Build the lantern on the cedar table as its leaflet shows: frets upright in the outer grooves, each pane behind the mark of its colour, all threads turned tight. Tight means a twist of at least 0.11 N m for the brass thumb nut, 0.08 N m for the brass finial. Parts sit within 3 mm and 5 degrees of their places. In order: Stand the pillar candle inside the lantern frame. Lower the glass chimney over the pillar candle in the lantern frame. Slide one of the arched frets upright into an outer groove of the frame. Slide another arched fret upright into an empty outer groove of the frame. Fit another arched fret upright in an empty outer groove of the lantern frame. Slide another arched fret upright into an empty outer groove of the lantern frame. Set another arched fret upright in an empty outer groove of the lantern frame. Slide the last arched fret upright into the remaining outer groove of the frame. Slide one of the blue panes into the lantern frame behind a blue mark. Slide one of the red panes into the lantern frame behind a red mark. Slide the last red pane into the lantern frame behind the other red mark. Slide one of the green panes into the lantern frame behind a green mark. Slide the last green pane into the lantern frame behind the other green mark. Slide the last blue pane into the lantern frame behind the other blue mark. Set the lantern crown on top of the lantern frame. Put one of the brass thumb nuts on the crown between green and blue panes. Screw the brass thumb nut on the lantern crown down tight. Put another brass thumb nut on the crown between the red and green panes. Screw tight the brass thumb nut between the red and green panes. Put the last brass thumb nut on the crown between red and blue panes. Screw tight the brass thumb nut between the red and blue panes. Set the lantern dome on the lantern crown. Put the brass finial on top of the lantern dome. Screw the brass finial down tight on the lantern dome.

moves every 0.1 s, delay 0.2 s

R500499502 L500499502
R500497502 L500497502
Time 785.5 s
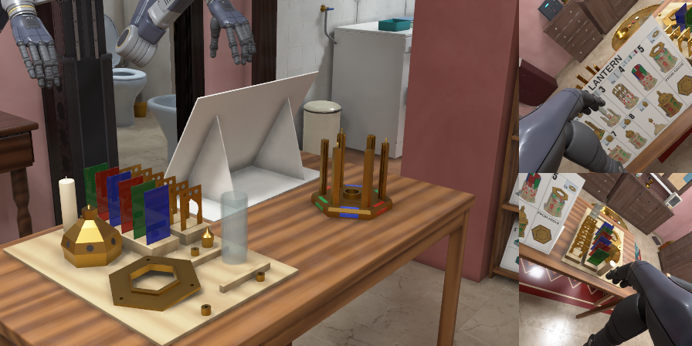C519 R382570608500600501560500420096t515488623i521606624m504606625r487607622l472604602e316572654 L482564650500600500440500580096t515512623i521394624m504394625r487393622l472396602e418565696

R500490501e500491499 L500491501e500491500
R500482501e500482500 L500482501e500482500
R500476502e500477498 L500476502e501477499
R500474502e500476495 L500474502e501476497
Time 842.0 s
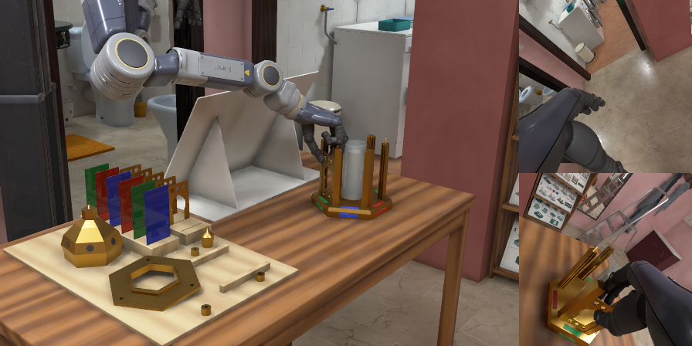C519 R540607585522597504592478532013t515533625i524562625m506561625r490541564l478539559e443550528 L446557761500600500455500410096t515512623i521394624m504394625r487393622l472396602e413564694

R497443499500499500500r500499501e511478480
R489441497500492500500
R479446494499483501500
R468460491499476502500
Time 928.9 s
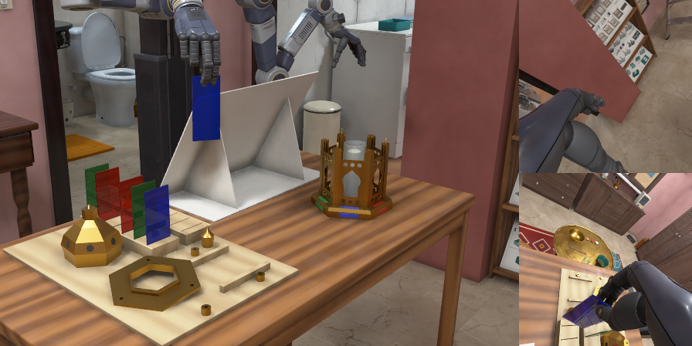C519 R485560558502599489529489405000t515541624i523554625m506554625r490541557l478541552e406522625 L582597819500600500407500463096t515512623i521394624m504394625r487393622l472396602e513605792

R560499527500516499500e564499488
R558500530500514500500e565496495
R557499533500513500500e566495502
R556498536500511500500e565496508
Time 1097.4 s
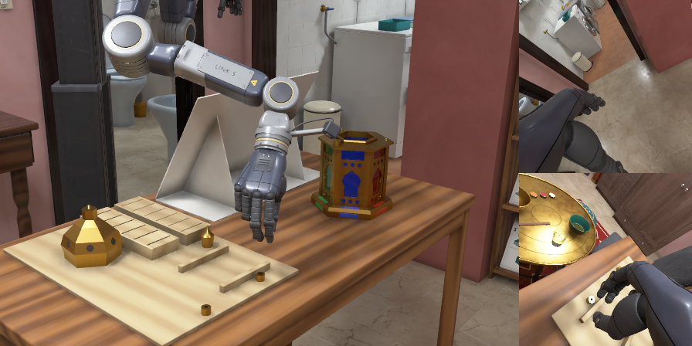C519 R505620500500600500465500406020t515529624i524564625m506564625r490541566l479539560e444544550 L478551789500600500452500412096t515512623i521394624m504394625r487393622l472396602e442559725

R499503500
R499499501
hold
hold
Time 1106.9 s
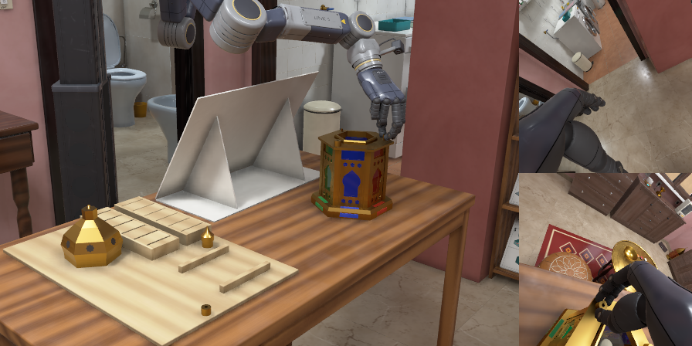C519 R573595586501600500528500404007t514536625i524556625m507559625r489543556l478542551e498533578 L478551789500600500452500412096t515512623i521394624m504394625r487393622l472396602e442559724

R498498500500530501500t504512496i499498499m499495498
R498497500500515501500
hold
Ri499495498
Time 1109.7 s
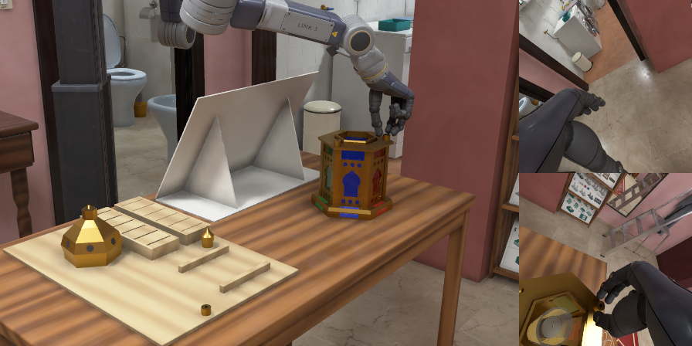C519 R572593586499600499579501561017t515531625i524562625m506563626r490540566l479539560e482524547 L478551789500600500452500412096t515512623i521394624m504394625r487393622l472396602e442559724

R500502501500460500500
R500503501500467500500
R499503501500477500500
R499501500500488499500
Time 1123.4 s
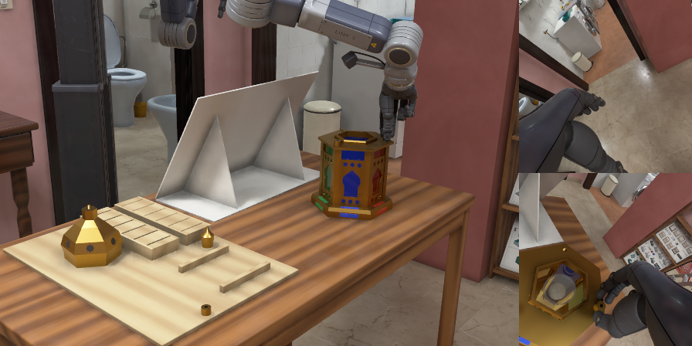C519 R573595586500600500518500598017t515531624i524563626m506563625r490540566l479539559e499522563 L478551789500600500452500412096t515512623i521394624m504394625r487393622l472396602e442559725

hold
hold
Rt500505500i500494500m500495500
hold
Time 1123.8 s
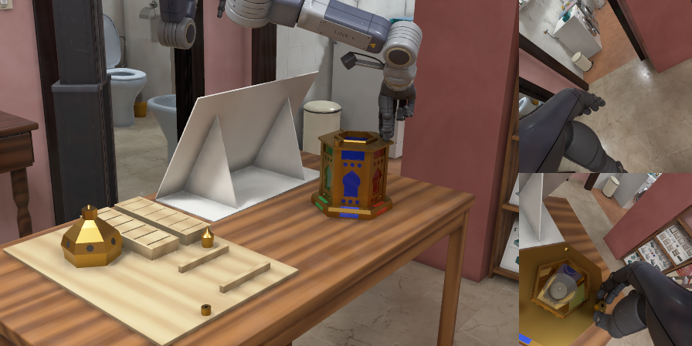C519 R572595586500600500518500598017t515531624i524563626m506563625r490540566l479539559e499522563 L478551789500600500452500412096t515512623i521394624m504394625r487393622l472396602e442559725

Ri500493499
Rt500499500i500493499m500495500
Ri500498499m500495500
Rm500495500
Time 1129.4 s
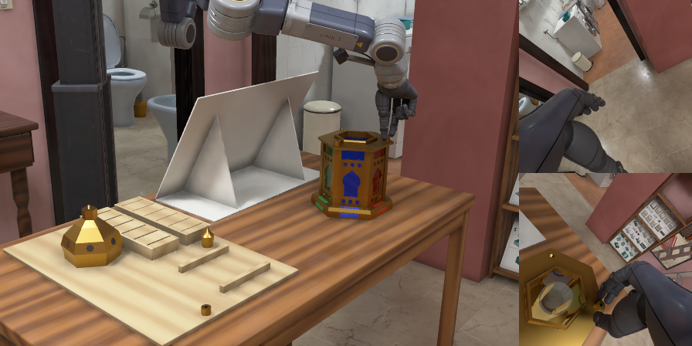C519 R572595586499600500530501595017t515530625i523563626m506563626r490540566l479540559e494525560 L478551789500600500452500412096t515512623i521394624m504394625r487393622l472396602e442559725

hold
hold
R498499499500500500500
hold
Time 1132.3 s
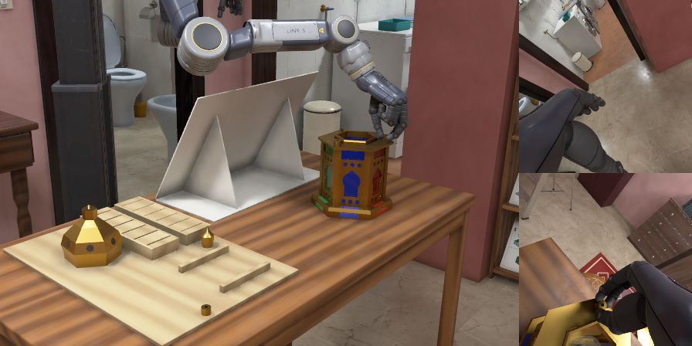C519 R572596586499600501581501442006t514536624i524558626m506556625r490542556l478542551e478547570 L478551789500600500452500412096t515512623i521394624m504394625r487393622l472396602e442559724

R501499501499556500500
R501498500499553500500
R500498500499546500500
R500498500499538500500
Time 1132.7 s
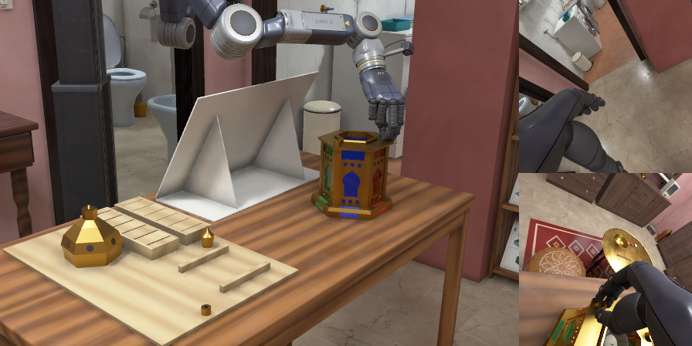C519 R572596586500600501512501401006t514535624i524557625m506556625r490543556l478542551e495539586 L478551789500600500452500412096t515512623i521394624m504394625r487393622l472396602e442559724

R500498501500525501500
R500498501500511501500
R499498500500502500500
Rt504512497i498494498m500493497
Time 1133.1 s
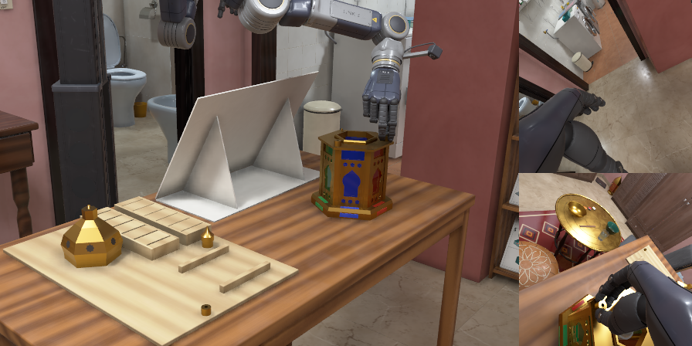C519 R572596586499600499473499404006t514536624i524557625m506557626r490543556l478542551e505528596 L478551789500600500452500412096t515512623i521394624m504394625r487393622l472396602e442559724

hold
Rt504511497i499494498m500494497
Rt501505499i500497499m500497499
R500499500500499500500t499500500i501500500m500501500
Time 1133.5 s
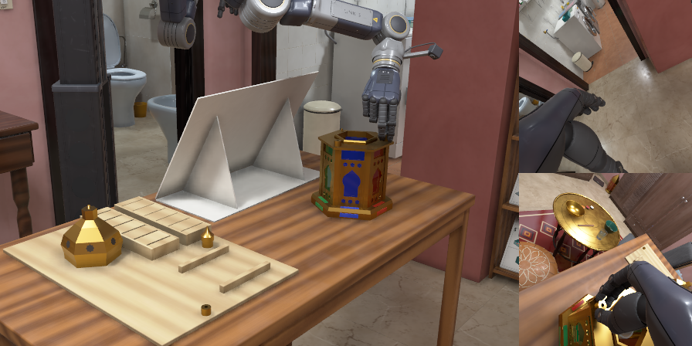C519 R572596586500600499474499404006t514535625i523558626m506556626r490543556l478542551e505529596 L478551789500600500452500412096t515512623i521394624m504394625r487393622l472396602e442559724

R500497500500493500500t499498500i500502500m500502500
R500494500501486500500t500497500i500503500m500503500
R499494499500475501500t500496500i500504500m500503500e482519475
R499495499500464501500t500497499m500502499
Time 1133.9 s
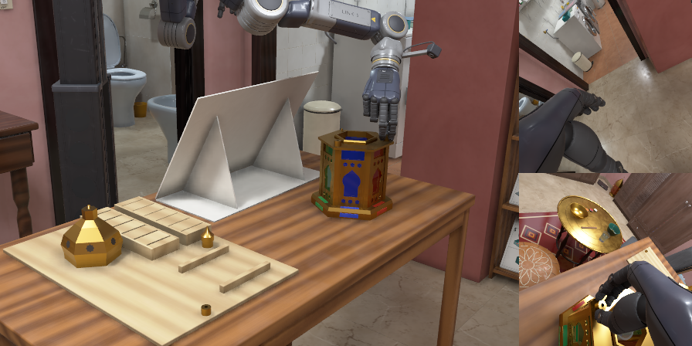C519 R573595586500600500483500401011t513534625i524559626m506560626r490543556l478542551e502532593 L478551789500600500452500412096t515512623i521394624m504394625r487393622l472396602e442559724

R497498500500456501500i500503500m500503500r500499501l500500501
R497498500500450500500t501500500m500502500r500498504l501498503
R497499500500447500500i499500500m500501500r500499503l501498505e460520467
R498499500501446500500r500498506l500499503
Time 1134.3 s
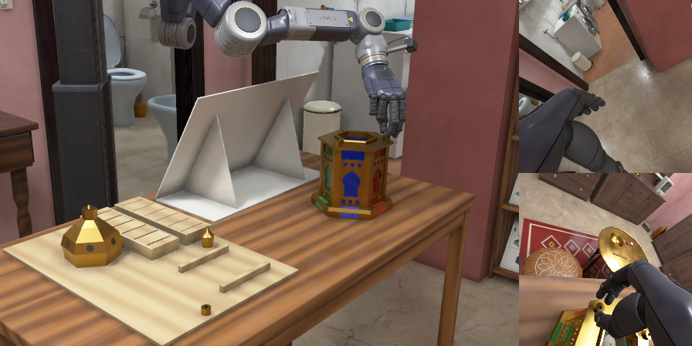C519 R573593586499600500545500411017t514531624i524563626m506563626r490542557l478541552e488543579 L478551789500600500452500412096t515512623i521394624m504394625r487393622l472396602e442559724

R499500500501446500500t501500500r500500504l500499502
R500500500500447500500r500500504l500500502e475501474
R500499499500450500500r500500503
R499499498501453500500l500500502
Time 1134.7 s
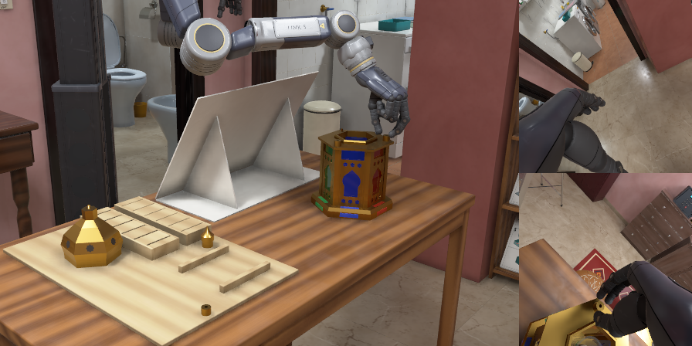C519 R572593587499600499596501471016t515531624i523562626m506563626r490541563l478539556e473547567 L478551789500600500452500412096t515512623i521394624m504394625r487393622l472396602e442559724

R499499498501456500500r500500502l500500502
R499500498501458500500r500500502
R500499498501458501500
R500499498501458501500l501500501
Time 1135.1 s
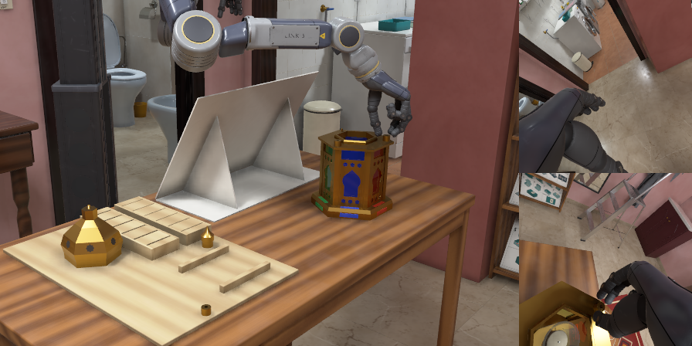C519 R572594586499600499593501537017t515531624i523562626m506563626r490541566l478540558e473541557 L478551789500600500452500412096t515512623i521394624m504394625r487393622l472396602e442559724

R501499499501456500500
R500501500501454500500
R500501500501457500500
R500502501501466500500
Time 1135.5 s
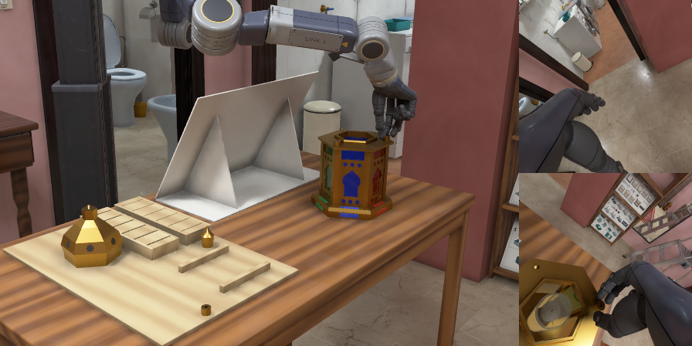C519 R572594586499600499551501586017t515531624i523562626m506563626r490541566l479539559e486532558 L478551789500600500452500412096t515512623i521394624m504394625r487393622l472396602e442559724

R500502501501478500500
hold
hold
hold
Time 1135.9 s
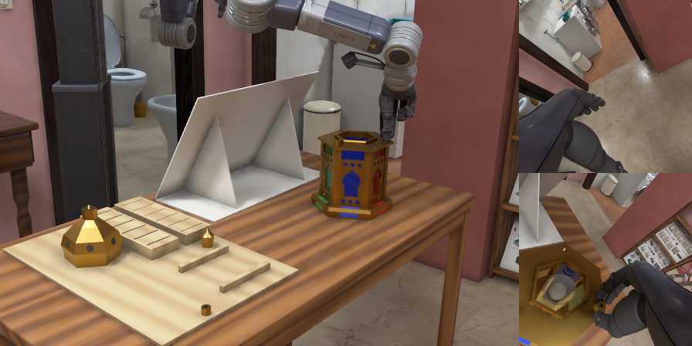C519 R573595586499600500518500598017t515531624i523562626m506563626r490541566l479539559e499524566 L478551789500600500452500412096t515512623i521394624m504394625r487393622l472396602e442559724

hold
hold
Rt500504500i500495500m501495500
Rt500505500i500494500
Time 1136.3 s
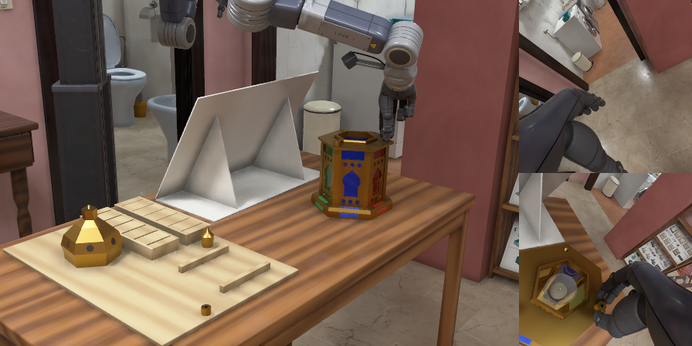C519 R572595586499600500518500598017t515531624i523562626m506563626r490541566l479539559e499524566 L478551789500600500452500412096t515512623i521394624m504394625r487393622l472396602e442559724

Rt500505500i500494500m500494500
R498499500t500500499i500493500m500494500
Rt500500499i500499499m500494499
Rt500505499i500497499m500498499
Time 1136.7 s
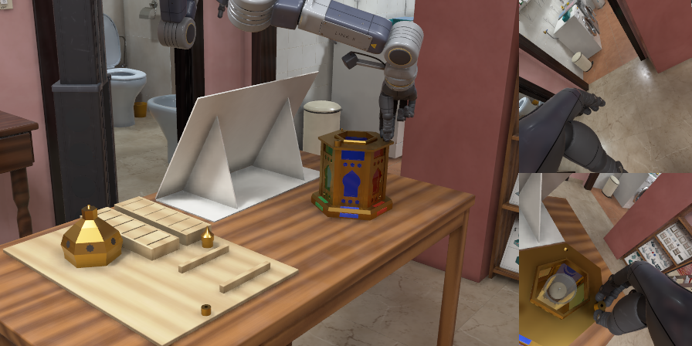C519 R573595586499600500518500598009t515533625i524557627m506557626r490541566l479539559e499524566 L478551789500600500452500412096t515512623i521394624m504394625r487393622l472396602e442559724

Rt501510498i499496498m500498498r500500498l500500499
Rt501514497i499494498m499497498r500500497l500500497
R498499500500502499500t501511497i499495498
R498500500499514499500r500500497
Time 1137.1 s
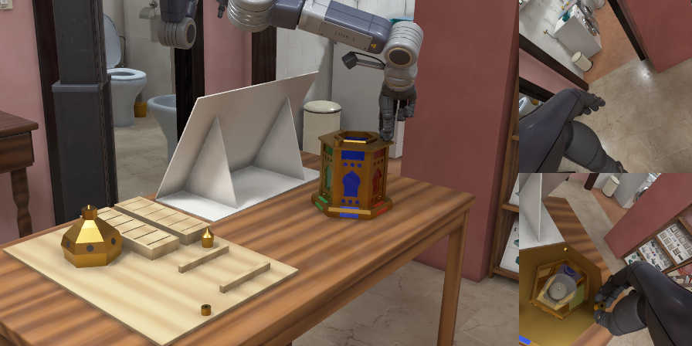C519 R573595586499600500519500598007t515534625i524556626m507556626r490541565l479540558e499524566 L478551789500600500452500412096t515512623i521394624m504394625r487393622l472396602e442559724

R498500500499527500500m500495498r500500497l501501498e469520478
R498500500500536500500i499494498l501501498
R498501500501541500500t502510497m500495497r500500497l501501498
R498500501501544499500t503512497i498493498m500494497r500500497l500500498e464527498
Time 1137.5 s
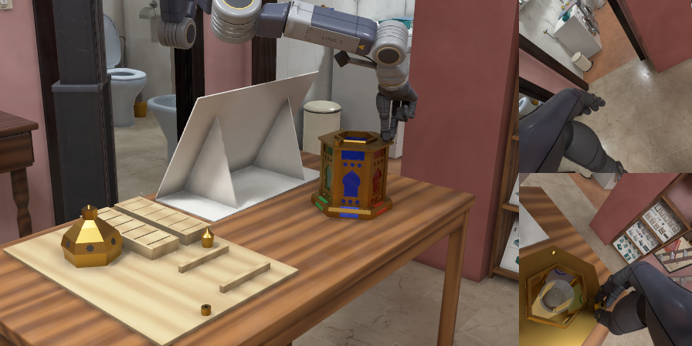C519 R572596586499600499551501586006t514535624i524556626m506556626r490541561l479540555e487532558 L478551789500600500452500412096t515512623i521394624m504394625r487393622l472396602e442559725

R498500501500544499500l500500498
R498500501500543500500t503512496r500501497l500500498
R499500501500542500500l500501498
R499500501500542500500
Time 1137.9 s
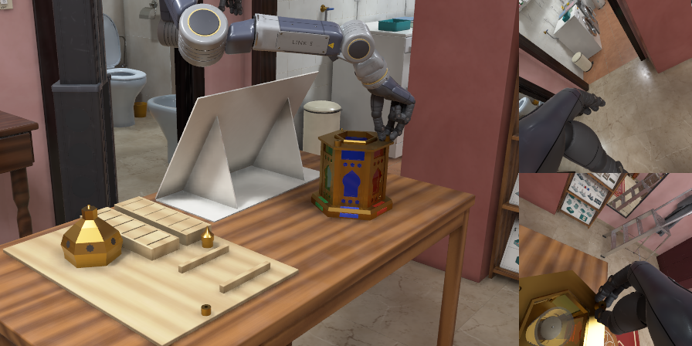C519 R572595586499600500593501537006t514535625i524556626m507557626r490541558l479541553e473542558 L478551789500600500452500412096t515512623i521394624m504394625r487393622l472396602e442558724

R499499502499543500500r499501499
R500499502499546500500e506518538
R500500501499551500500
R499500501499556500500
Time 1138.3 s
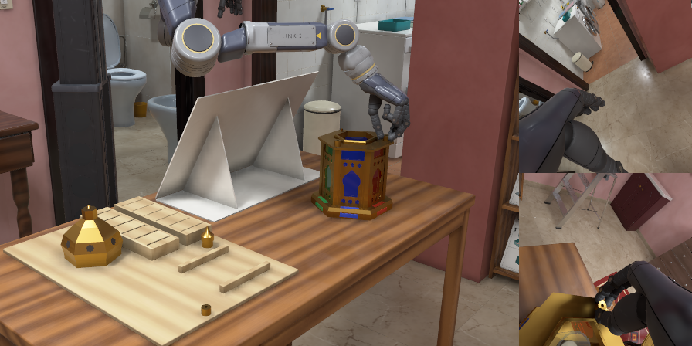C519 R572596586499600501596501473006t514534624i524556626m507556625r490542557l479541551e472549569 L478551789500600500452500412096t515512623i521394624m504394625r487393622l472396602e442559724

R499499501499558500500
R500499501499557500500
R500499501499556500500
R500499501499551500500t505513496r500501499
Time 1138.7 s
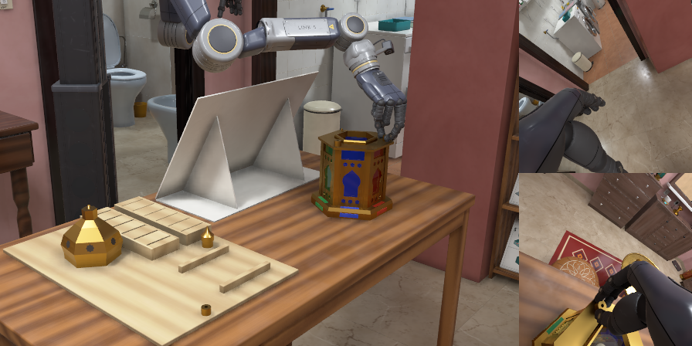C519 R572596586500600501544501410006t514534624i524555626m507556625r490542557l478541551e486546582 L478551789500600500452500412096t515512623i521394624m504394625r487393622l472396602e442559725

R500499501500543501500
R500498501500535501500
R499498501500521501500
hold
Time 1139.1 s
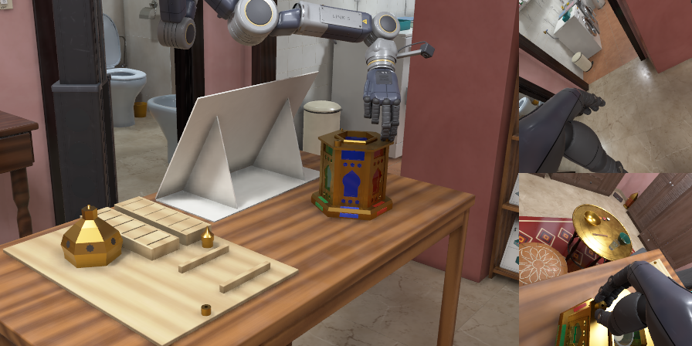C519 R572596586500600500480500402006t514534624i524555626m507557625r490543556l478542551e502532596 L478551789500600500452500412096t515512623i521394624m504394625r487393622l472396602e442559725

hold
hold
Rt502506499i499497499m500497499
R500498501500498500500t499500500i500499500m500501500
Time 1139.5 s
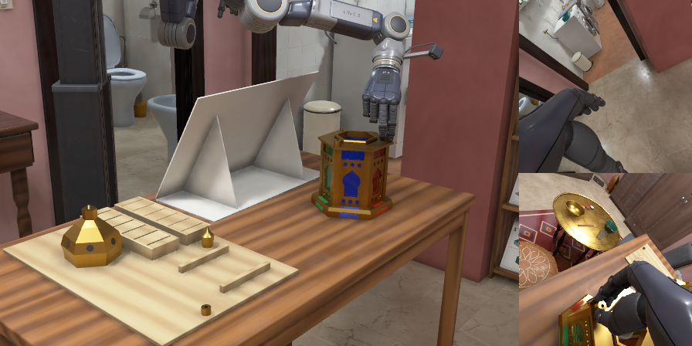C519 R572596586500600500474500404006t515535624i524556626m507557626r490543556l478542551e504530597 L478551789500600500452500412096t515512623i521394624m504394625r487393622l472396602e442559725

R500496501500491500500t500499500i500501500m500502500
R500494501500483500500t500497500i500503500m500503500
R499494500501471501500t501496499i500504499m500503499
R498495500500461501500t500496500i500507500m500503499r500499502l500499502e469528471
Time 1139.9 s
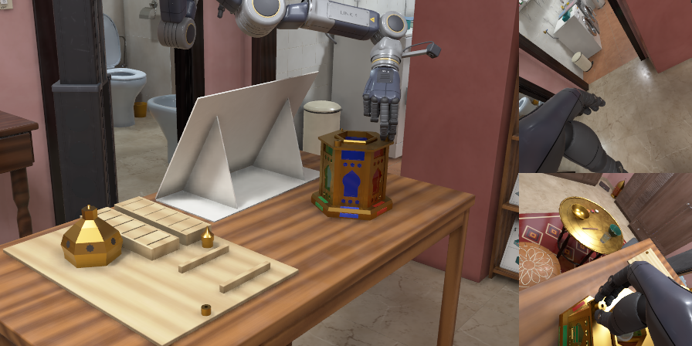C519 R573595586500600499486499401010t514533624i524557626m507560626r490543556l478542551e500534594 L478551789500600500452500412096t515512623i521394624m504394625r487393622l472396602e442559725

R497498500500455501500t501499500i500505500r500498504l500499504
R497499500500449500500r500499503l500499503
R498500500500446500500i500500499r500499506l501499505
R498500500500445500500e462515476
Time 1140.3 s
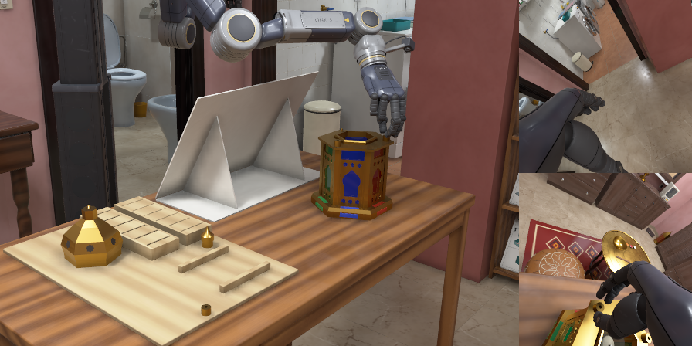C519 R573593586499600500550500414018t515530624i524563626m507563625r490541559l478540554e485546582 L478551789500600500452500412096t515512623i521394624m504394625r487393622l472396602e442559725

R499499500501447500500r500499505l501499504
R499499499501450500500r500500502l500500502e480501475
R499500499500452500500r500500502
R499500498500453500500r500500501l500500501
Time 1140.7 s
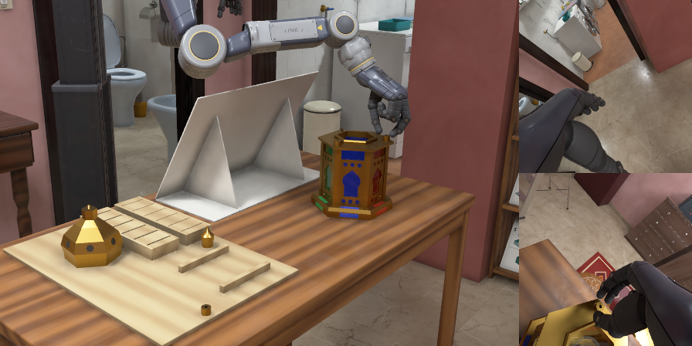C519 R572593587499600500597501475017t515531624i524563625m507563626r490540565l479539559e472550572 L478551789500600500452500412096t515512623i521394624m504394625r487393622l472396602e442559725

R499500498501454500500
R499500498501454501500
R499499498501454501500
R500499498501454501500
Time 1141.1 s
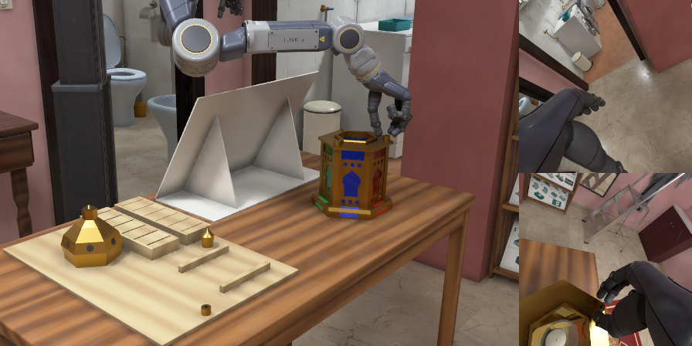C519 R572594586499600498590501543017t515531624i524563625m507563625r490540566l479539560e473545562 L478551789500600500452500412096t515512623i521394624m504394625r487393622l472396602e442559725

R500500499501453501500
R500501500502454500500
R500502501502463500500
R500503501501474500500
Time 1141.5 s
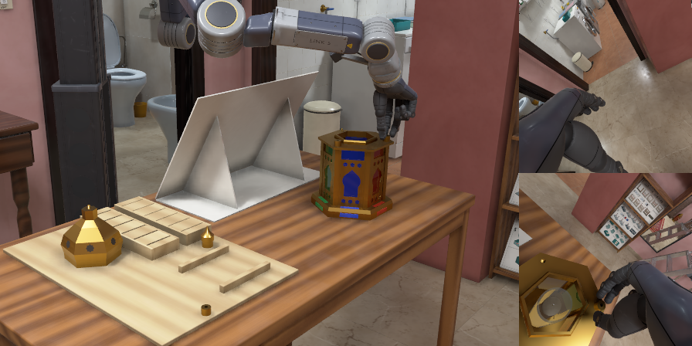C519 R572595586499600499542501591017t515531624i524563625m507563625r490540566l479539560e489533562 L478551789500600500452500412096t515512623i521394624m504394625r487393622l472396602e442559725

R499501501500486500500
hold
hold
hold
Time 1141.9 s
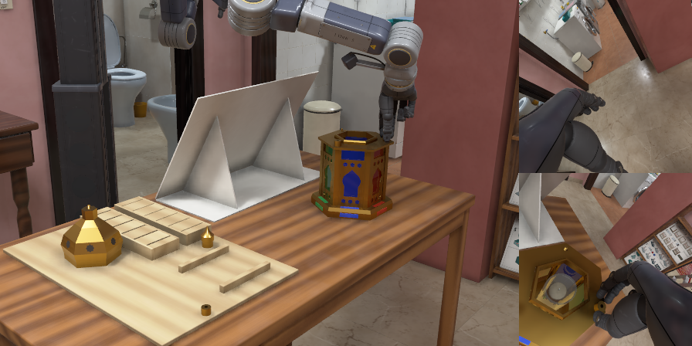C519 R573596586499600500518500598017t515531624i524563625m507563625r490540566l479539560e498526567 L478551789500600500452500412096t515512623i521394624m504394625r487393622l472396602e442559725

hold
Rm500499500
Rt500505500i500496500m500494500
hold
Rm500494500
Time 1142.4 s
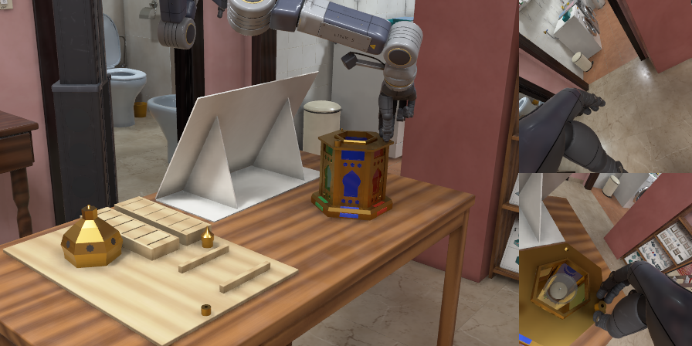C519 R572596586499600500518500598017t515531624i524563625m507563626r490540566l479539560e498526567 L478551789500600500452500412096t515512623i521394624m504394625r487393622l472396602e442559725

Rt500499500i500496501m500494500
Ri500496501m500499500
Ri500495500
Ri499493500
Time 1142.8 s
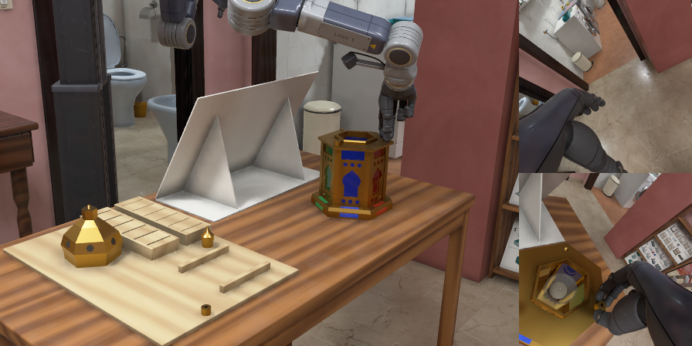C519 R573595586499600500518500598010t515532625i524558626m507557626r490540566l479539560e498526567 L478551789500600500452500412096t515512623i521394624m504394625r487393622l472396602e442559725

Rt500507498i499497498m499495498l500500499
Rt501511497i499496498m499493498r500500497l500500497
Rl501500497
R499500499500508500500i499496498r500500497
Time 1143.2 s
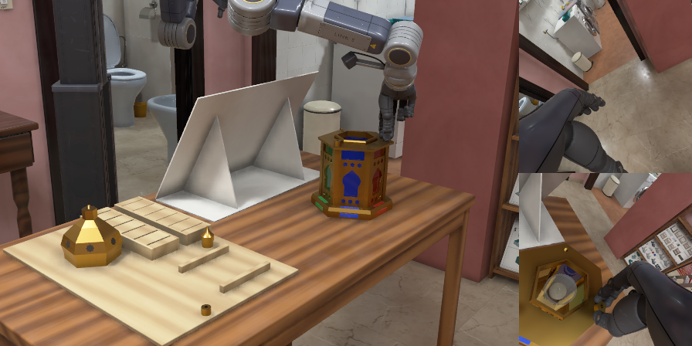C519 R572595586499600500518500598008t515532624i524555626m506556626r490540566l479539559e498526567 L478551789500600500452500412096t515512623i521394624m504394625r487393622l472396602e442559725

R498500499500522500500r500500497l501501498e473519483
R498500499500534499500l500500498
R497500500500542499500i498494498m500495497r500500497l500500498
R498500500500547500500t500510497m500494497r500500497l500500498e459533502
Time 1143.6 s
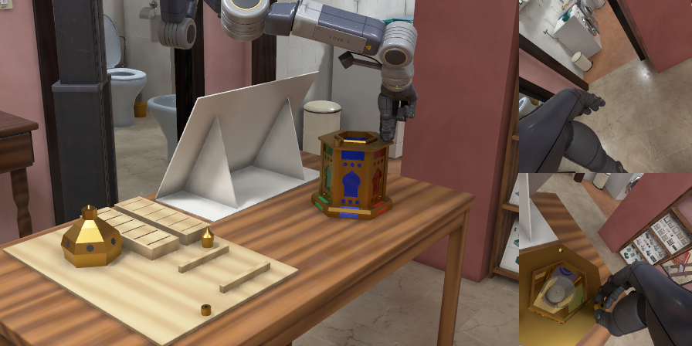C519 R573596586499600499539501592006t515534624i524556626m506555626r490540562l479540556e488534561 L478551789500600500452500412096t515512623i521394624m504394625r487393622l472396602e442559725

R498500500500547500500t501511497i498493498m500493497l500501498
R498499501500546499500r500501497l500501498
R499499501500545499500l500501498
R499500501500545500500m500492496
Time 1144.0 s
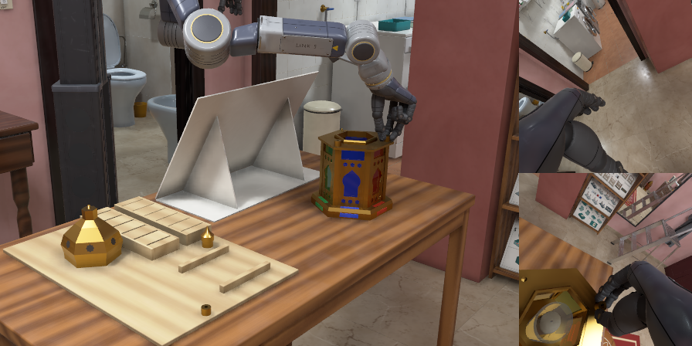C519 R572596586499600500588501547006t515535624i524556626m506556626r490540559l479540553e473546564 L478551789500600500452500412096t515512623i521394624m504394625r487393622l472396602e442559725

R499499501500545500500e498514529
R500499501499548499500r500501499l500501499e505514541
R499499501499551500500e514508542
R499499502500554500500
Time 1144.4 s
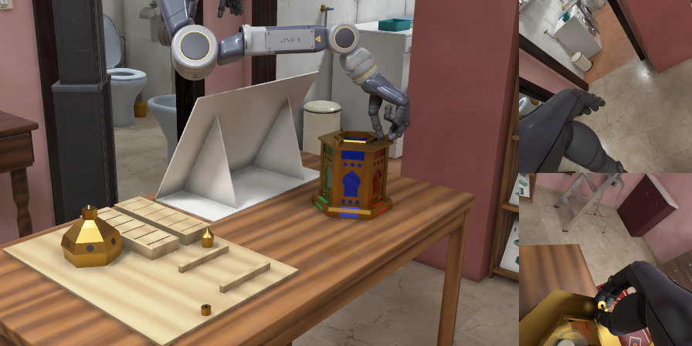C519 R573596586500600501598501481006t515534624i524555626m507556626r490541557l478541552e471553576 L478551789500600500452500412096t515512623i521394624m504394625r487393622l472396602e442559724

R499500501499557500500m499493497r499502499
R499499501499557500500
R500499501499555500500
R500499501500551501500
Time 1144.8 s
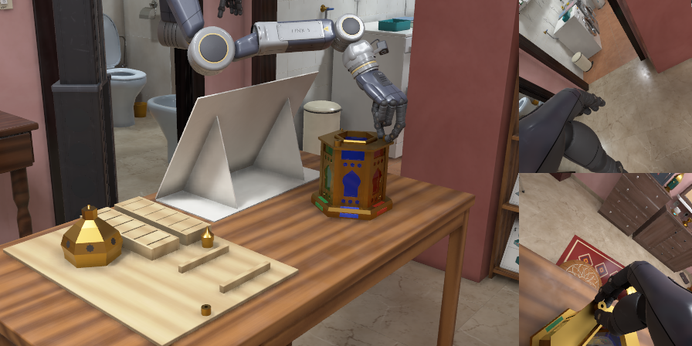C519 R572596586500600500553500415006t514534624i524555626m506556626r490543556l478542551e484548588 L478551789500600500452500412096t515512623i521394624m504394625r487393622l472396602e442559724

R500498501500544501500
R500498501500535500500
R499498502500520500500
R499498502500507500500
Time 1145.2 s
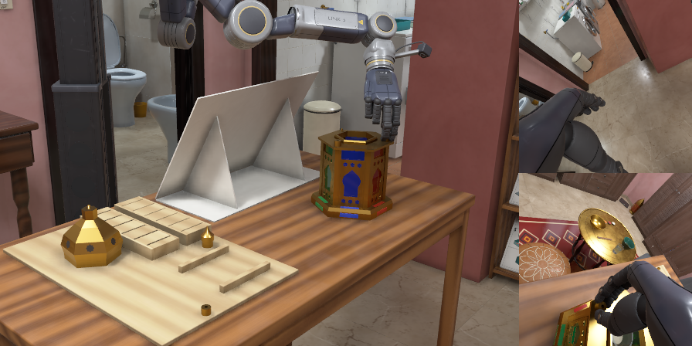C519 R573596586500600500485500401006t514534624i524555626m506556626r490543556l478542551e501533599 L478551789500600500452500412096t515512623i521394624m504394625r487393622l472396602e442559725

hold
hold
Rt503509497i499496498m500494497
R500498501500497500500t501503499i500499499m500498499
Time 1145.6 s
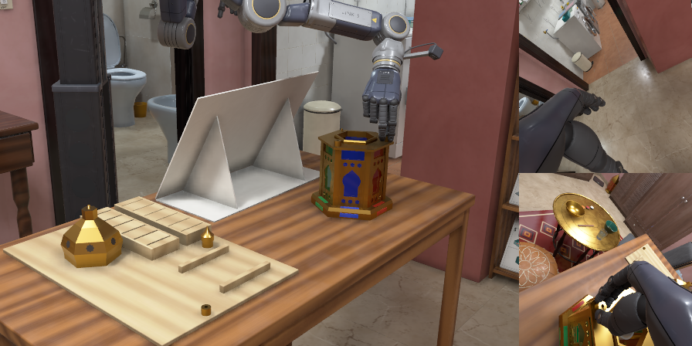C519 R572596586500600499474499404006t514534624i524555626m506556626r490543556l478542551e503531600 L478551789500600500452500412096t515512623i521394624m504394625r487393622l472396602e442559725

R500496501500491500500t500499500i500501500m500501500
R500494501501483501500t500498500i500502500m500502500
R500494500501471501500t500496500i499503500m500503500
R498495501500461500500t500495500i500504500m500503499e467531476
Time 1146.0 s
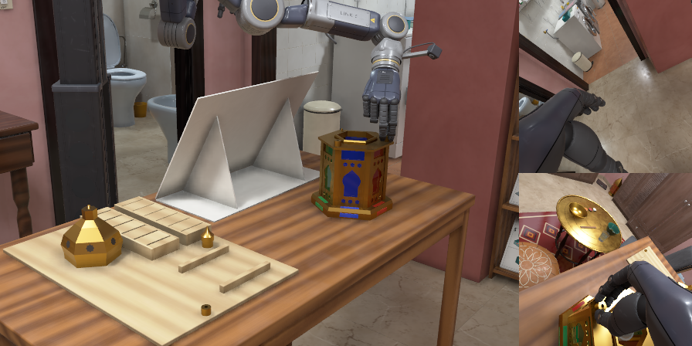C519 R573595586500600499482499402009t514533624i524557626m506558627r490543556l478542551e500536598 L478551789500600500452500412096t515512623i521394624m504394625r487393622l472396602e442559725

R497497501500454500500t500498500i500506500m500505499r500498504l500498504e461531473
R497499500500449500500t501500500i500504500m500504499r500499503l500499503
R498500500500446500500m500502499r500498507l501498506
R498500500500445500500r500499504l501500503
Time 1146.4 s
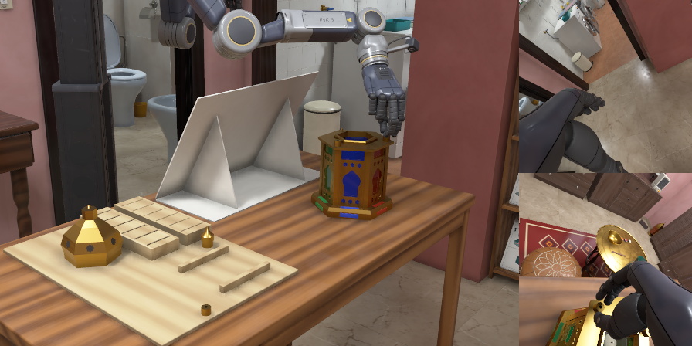C519 R573593586500600500542500409018t514529624i524562626m506563626r490542558l478541553e483549587 L478551789500600500452500412096t515512623i521394624m504394625r487393622l472396602e442559725

R499499499500447500500m500499500r500500504l500500503e472509480
R499500499500450500500r500500502l500500502
R499500499501452500500r500500502e492497477
R499500499501452500500r500500502
